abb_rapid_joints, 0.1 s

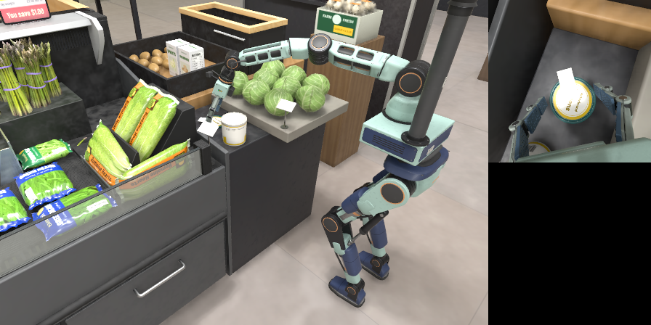R joints -11 80 55 40 119 -56 11, 729 370 845, 30 20 -93, 56 -83 0, 108. Torso joints 353. Camera -410 1216 1584, 60 -55 -58, -67 -74 0
MoveAbsJ [-11.0,80.4,55.3,39.7,119.5,-55.9,11.3], vmax, fine, tool0;
g_MoveTo 107.8;
Set_torso [353.0];

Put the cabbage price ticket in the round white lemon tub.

MoveAbsJ [-10.8,80.2,55.5,39.9,118.4,-51.5,12.0], vmax, fine, tool0;
g_MoveTo 67.9;
